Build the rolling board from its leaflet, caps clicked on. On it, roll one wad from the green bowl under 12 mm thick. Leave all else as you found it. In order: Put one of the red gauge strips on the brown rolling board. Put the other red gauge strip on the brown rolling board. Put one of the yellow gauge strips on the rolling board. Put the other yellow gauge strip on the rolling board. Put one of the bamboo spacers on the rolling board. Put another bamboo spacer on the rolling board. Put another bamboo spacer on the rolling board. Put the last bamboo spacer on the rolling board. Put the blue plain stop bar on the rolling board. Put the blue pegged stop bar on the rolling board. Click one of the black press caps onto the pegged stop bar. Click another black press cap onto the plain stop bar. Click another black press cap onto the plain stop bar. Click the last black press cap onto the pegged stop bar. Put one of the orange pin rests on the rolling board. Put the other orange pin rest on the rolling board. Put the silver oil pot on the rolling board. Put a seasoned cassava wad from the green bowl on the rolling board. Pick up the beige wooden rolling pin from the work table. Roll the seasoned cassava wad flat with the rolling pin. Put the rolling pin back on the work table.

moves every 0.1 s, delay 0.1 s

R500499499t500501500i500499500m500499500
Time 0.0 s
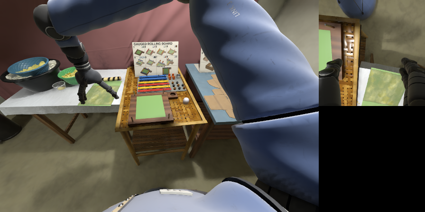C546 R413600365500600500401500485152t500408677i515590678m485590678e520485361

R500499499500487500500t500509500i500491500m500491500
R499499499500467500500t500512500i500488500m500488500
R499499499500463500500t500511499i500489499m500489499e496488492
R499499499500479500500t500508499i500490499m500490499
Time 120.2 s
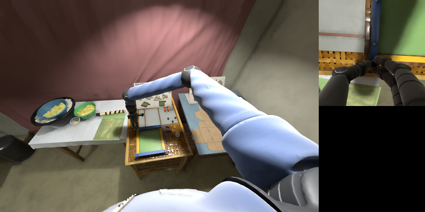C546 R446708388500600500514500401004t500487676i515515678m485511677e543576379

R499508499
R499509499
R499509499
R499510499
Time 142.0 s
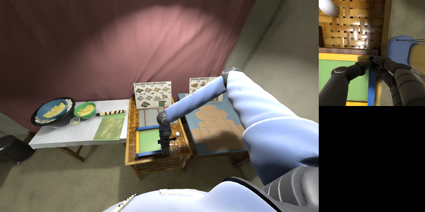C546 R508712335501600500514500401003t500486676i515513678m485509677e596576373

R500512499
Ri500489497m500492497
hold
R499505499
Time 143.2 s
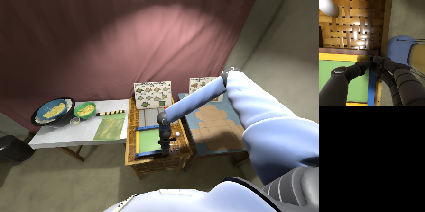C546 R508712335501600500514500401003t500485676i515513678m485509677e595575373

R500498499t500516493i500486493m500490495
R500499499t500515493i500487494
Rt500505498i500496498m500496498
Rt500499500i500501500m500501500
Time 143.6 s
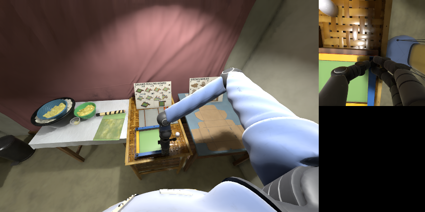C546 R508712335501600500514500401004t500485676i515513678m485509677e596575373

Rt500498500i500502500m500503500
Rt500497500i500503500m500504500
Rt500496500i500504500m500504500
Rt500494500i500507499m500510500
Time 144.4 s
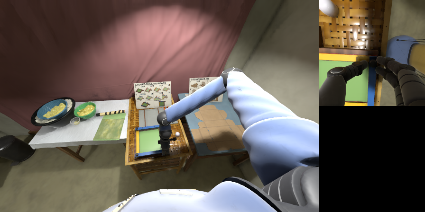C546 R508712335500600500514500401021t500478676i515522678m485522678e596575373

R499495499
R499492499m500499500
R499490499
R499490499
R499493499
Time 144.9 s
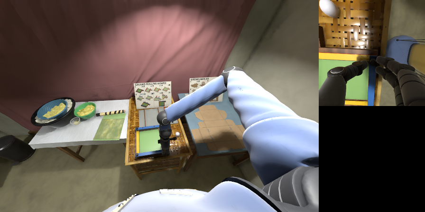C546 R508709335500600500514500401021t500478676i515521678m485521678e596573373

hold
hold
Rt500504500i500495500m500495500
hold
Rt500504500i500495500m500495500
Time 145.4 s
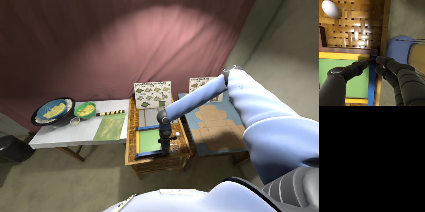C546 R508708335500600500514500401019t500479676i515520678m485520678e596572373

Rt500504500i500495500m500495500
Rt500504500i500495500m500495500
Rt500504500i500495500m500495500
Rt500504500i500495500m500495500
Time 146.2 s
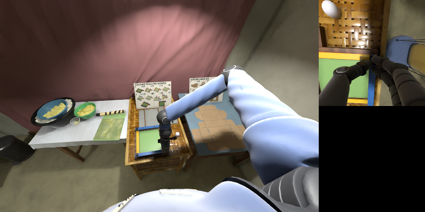C546 R508708335501600500514500401000t500490676i515508678m485508678e596573373

R499504499t500515493i500488494m500487494
R499507499t500524487i500481490m500481490
R499507499i500483492
R499506499t500522488i500483493m500482491
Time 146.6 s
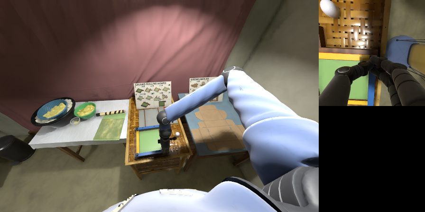C546 R508710335501600500514500401000t500494674i515503675m485503676e596574373

Rt500521488i500484493
R499502499
R499497499m500483491
R499494498t500518490i500487494m500486493e504495500
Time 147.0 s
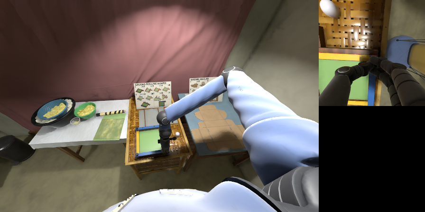C546 R508710336501600500514500401000t500495674i515502676m485503676e596574373

Rt500504496i500499498m500499497e503495500
Rt500489502i500513502m500513501
Rt500484503i500517502m500517502
hold
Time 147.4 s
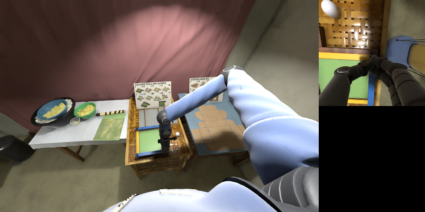C546 R508709335501600500514500401000t500490674i515508676m485509676e596573373

hold
hold
hold
Ri500501500
hold
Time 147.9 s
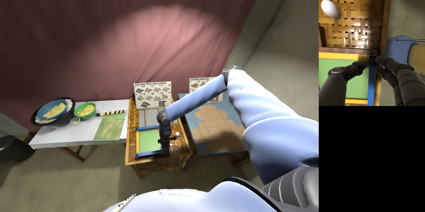C546 R508709335500600500514500401020t500478677i515520678m485520678e596573373

hold
R499502499
R499506500
R500508500
R500507499500500501500
hold
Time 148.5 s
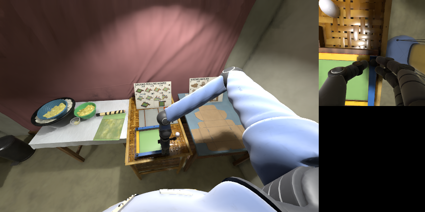C546 R508711335501600500514500401020t500478677i515521678m485520678e596574373

hold
R499499499
Rt500506500i500495500m500495500
hold
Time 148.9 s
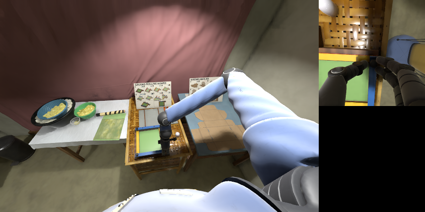C546 R508712335500600500514500401018t500479677i515520678m485519678e597575373

Rt500506500m500495500
Rt500506500i500495500m500495500
Rt500501500i500501500m500495500
Rt500503499i500498499m500498499
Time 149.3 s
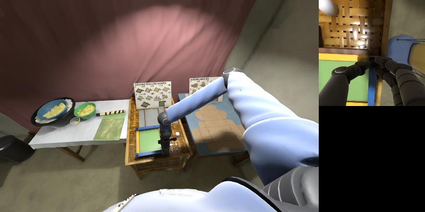C546 R508712335500600500514500401009t500484677i515517678m485514679e597575372

Rt500508496i500494497m500494497
Rt500512495i500491497m500493497
R499498499t500509496i500493498m500494497
R499496499t500510496i500493498m500493497
hold
Rt500511495i500491497m500492497
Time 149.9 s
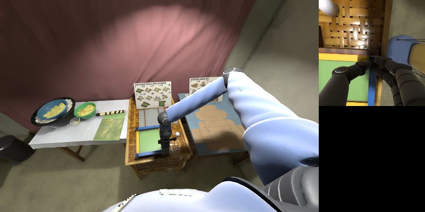C546 R508712335500600500514500401005t500486676i515515678m485513678e597575372

Rt500513494i500490496m500491496
Rt500514494i500489496m500490496
hold
Rm500490496
hold
Rt500507497i500494498m500495498
Rt500499500i500499500m500500501
Rt500499500i500502500m500502500
Rt500498500i500503500m500503500
Rt500497499i500504499m500504499
Rt500494500i500505500m500505500
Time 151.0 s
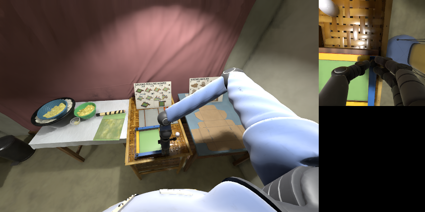C546 R508712335500600500514500401011t500484677i515518678m485516678e597575373

Ri500505500m500504500
Ri500501500
R500493499
R500483499
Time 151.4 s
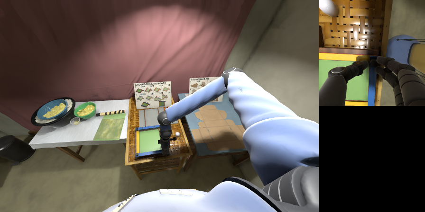C546 R508711335500600500514500401020t500479677i515522678m485520678e597574373

R502479509
R507482526e517478497
R512488540
R514493547
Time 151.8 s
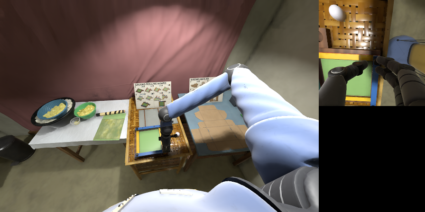C546 R511704343500600500514500401020t500478677i515521678m485520678e603566372

R515498549
R515499549e519490493
R514498548e515488495
R514498548
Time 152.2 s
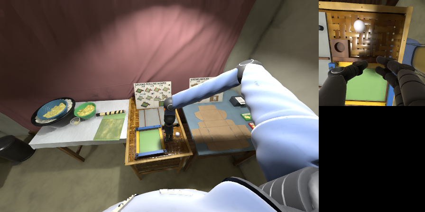C546 R517704364500600500514500401020t500478677i515521678m485520678e611561369

R515498549
R515498548
R515498548
R515498548501499500500e500496500
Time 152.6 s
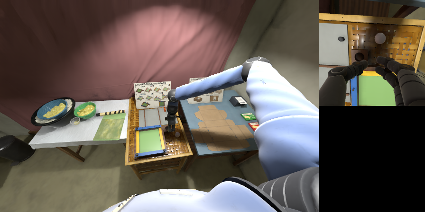C546 R524704385500600500514500401020t500478677i515521678m485520678e614559367

R514498549e496496502
R514499548e496498502
R513505543e495503502
R511514535
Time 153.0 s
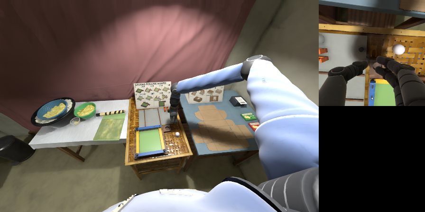C546 R531704406500600499515500401020t500478677i515521678m485520678e613558368

R507521523
R503523510
R500516502
R500506499
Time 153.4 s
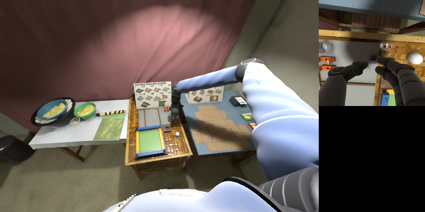C546 R534714415500600499515499401020t500478677i515521678m485520678e609564369

hold
R499498498
hold
R499499499
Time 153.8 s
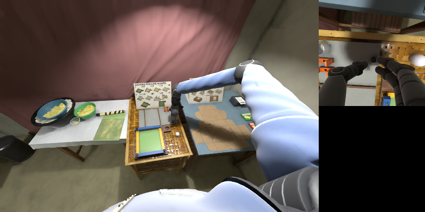C546 R534714415500600500515500401020t500478677i515521678m485520678e610564369

R499500499
R498506499
R497513498500501499500
R498516498
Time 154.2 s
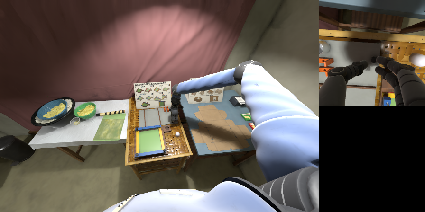C546 R533717415500600500514500401020t500478677i515521678m485520678e608566369

R498515498
R499513498500500500500
R499510498
R500505498
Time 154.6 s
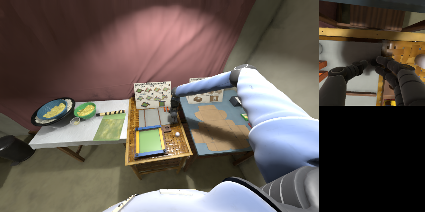C546 R533724415500600500514500401020t500478677i515521678m485520678e606570369

R500501499
hold
Rt500505500i500496500m500496500
Rt500506500i500495500m500495500
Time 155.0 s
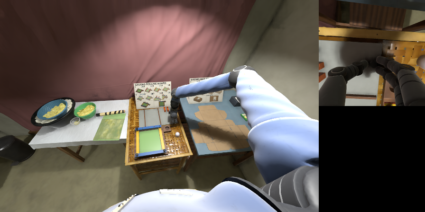C546 R533725415500600500514500401018t500479677i515520678m485520678e606571369

Rt500506500m500495500
Rt500506500i500495500m500495500
Rt500501500i500495500m500495500
Rt500502499i500499500m500499500
Rt500507497i500496498m500496498
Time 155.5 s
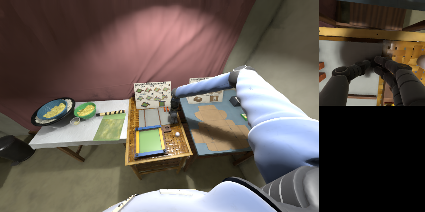C546 R533725415500600500514500401009t500484678i515515679m485515679e606571369

Rt500513494i500493496m500492496
R499498499t500516493i500489495m500489495
R499492499t500514494
R499485499e501491501
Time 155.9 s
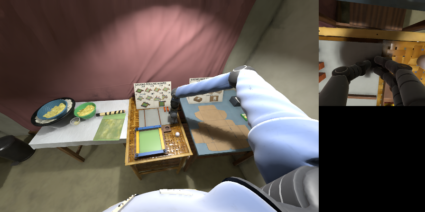C546 R533724415500600500514500401005t500487676i515515678m485513677e606570369

R499475499e505484500
R498466498e506481500
R492459495e505479500
R483459490e499480502
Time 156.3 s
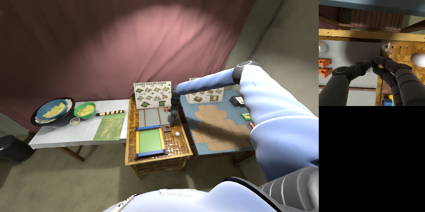C546 R533713414500600500514500401005t500487676i515516678m485513677e609561369

R472474482e489489505
R461489477
R456498473
R455499474
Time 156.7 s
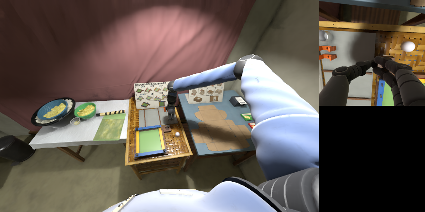C546 R519704407500600500514500401005t500487676i515516678m485513677e602559372

R456499473
R459500475e472508508
R471506482e477508506
R484511489
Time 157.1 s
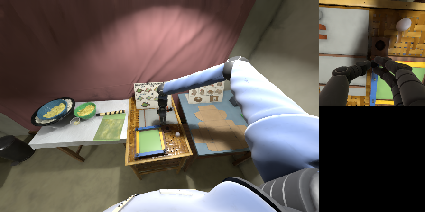C546 R502704397500600500514500401005t500487676i515516678m485513677e591562376

R494508495
R498503498
hold
hold
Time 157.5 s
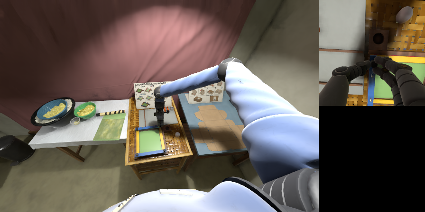C546 R500708395500600500514500401005t500487676i515516678m485513677e590564376

R499502499
R498505499
R498507499500500501500
R499508500
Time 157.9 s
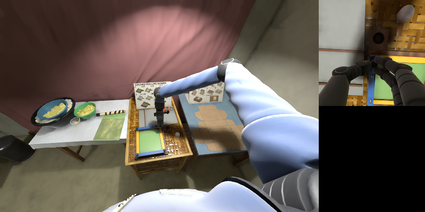C546 R500709395500600500514500401005t500487676i515516678m485513677e589565376

R500509500
R500510499
R499510498
R499511498
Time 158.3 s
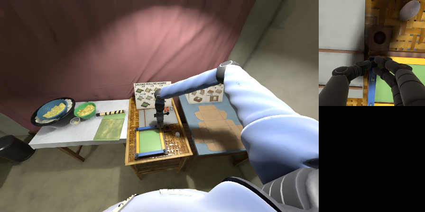C546 R500713396499600500514500401004t500487676i515515677m485513677e589568376

hold
hold
R500505498
R500501498
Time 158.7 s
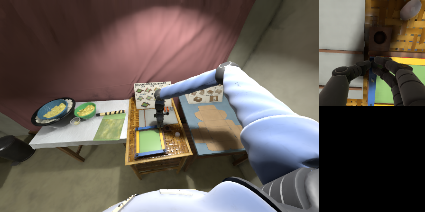C546 R499714396500600500514500401004t500487676i515515676m485512676e588569377

R500497498
R500493498
hold
hold
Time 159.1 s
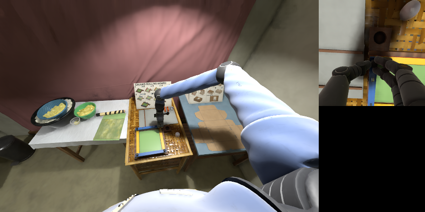C546 R500713395499600500514500401005t500487676i515516677m485513677e590568375

hold
Rt500507497i500494498m500495498
Rt500501500i500499500m500501500
R498495499t500499500i500501500m500502500
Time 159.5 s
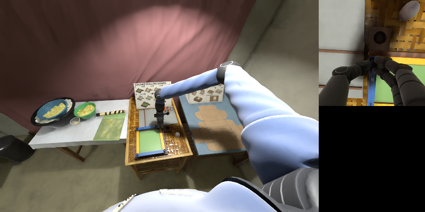C546 R500713395499600500514500401006t500486677i515516678m485513678e590568375

Rt500498500i500503500m500503500
R499497499t500496499i500503499m500503499
Rt500494500i500504499m500505500
Rt500494500i500504499
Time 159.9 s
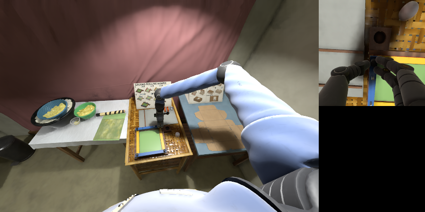C546 R500712396499600500514500401014t500482676i515520678m485517677e590567376

Ri500502500m500503501
R500494499i500499501
R499484499e501490501
R501479507t500490500i500507500m500510500e502486501
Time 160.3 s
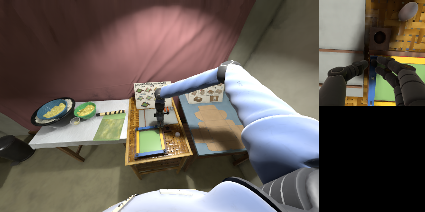C546 R500709395499600500514500401020t500478676i515522678m485520678e590565375

R505480522t500482500i500516500m500518500e501487501
R509486536t500482500i500518500m500518500e499492501
R511493544i500512500e495496502
R511497547
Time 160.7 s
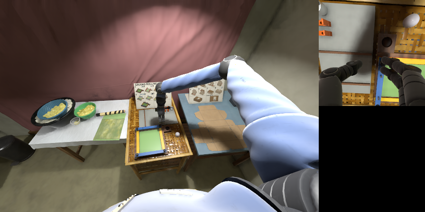C546 R503704410499600499514500401056t500460677i515538678m485538678e590560376

R511498547
R512498546
R512498546
R512498546
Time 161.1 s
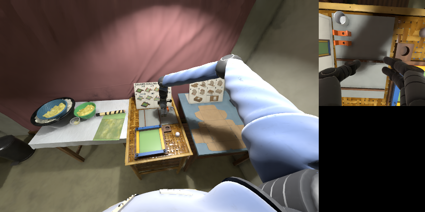C546 R509703430499600499514499401059t500459676i515540678m485540678e586561377

R511498547e478503504
R511500545
R510504543
R508510532
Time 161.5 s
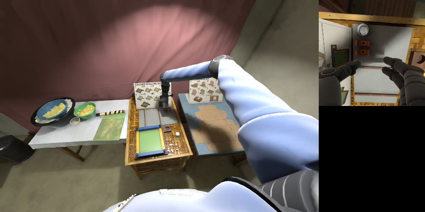C546 R514705450499600499514499401059t500459676i515540678m485540678e577563379

R504515517
R501514504
R500507499
hold
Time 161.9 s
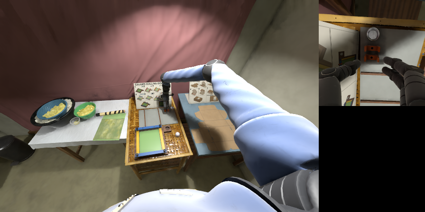C546 R515710455499600499514499401059t500459676i515540678m485540678e572567378

hold
hold
R498505499
R498512499501500499500
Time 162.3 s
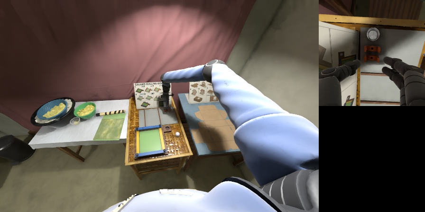C546 R515711455499600500514500401059t500459676i515540678m485540678e572568379

R499514499
R499512499
R499511499
R499511498
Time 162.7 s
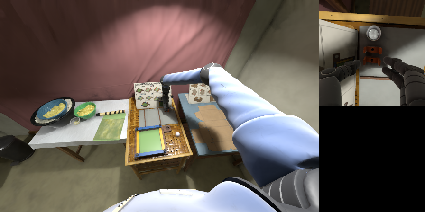C546 R515717455500600500514500401059t500459676i515540678m485540678e570572378

R499510498
R499509499
hold
R500500499
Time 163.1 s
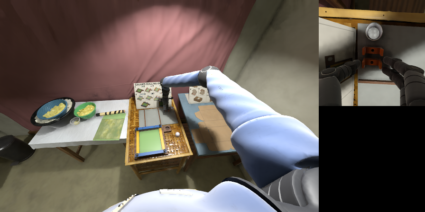C546 R515722455500600500514500401059t500459676i515540678m485540678e568576378

hold
Rt500504500i500496500m500496500
Rt500505500i500495500m500495500
Rt500505500i500495500m500495500
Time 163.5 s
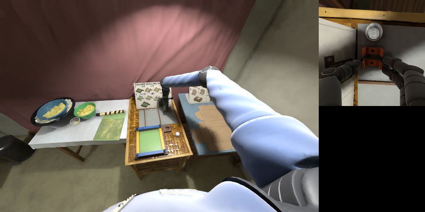C546 R515722455500600501514501401054t500461677i515537678m485537678e568576378

Rt500505500i500495500m500495500
Rt500505500i500495500m500495500
Rt500501500i500495500m500495500
Rt500504499i500497499m500497499
Rt500509497i500494498m500495498
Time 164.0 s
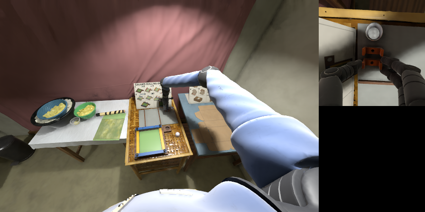C546 R515722455500600501514501401047t500464677i515533678m485533678e568576378

R499498499t500513497i500492498m500492498
R499492498
R499484498t500512497i500491498m500491498
R500472499i500490498
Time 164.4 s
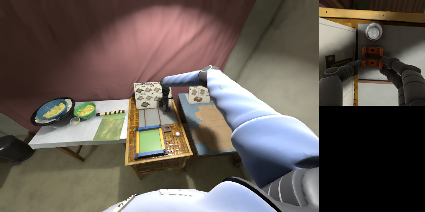C546 R515719455500600501514501401045t500466676i515533678m485533678e570573378

R498463497
R493459491
R486461482e506475502
R475475471
